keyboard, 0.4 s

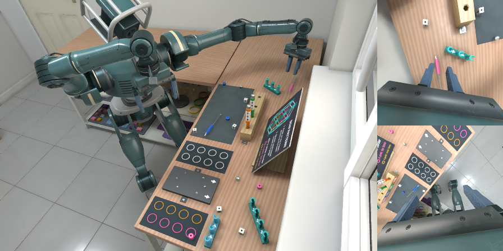R -173 538 688, 0 100 0, -88 0 -47, 110. L 402 759 1100, -18 97 -15, -64 0 77, 30. Base. Camera 1638, -9 69 72, 99 13 0

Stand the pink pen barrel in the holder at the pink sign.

L> d21 f54 w25 k2 q17 j1
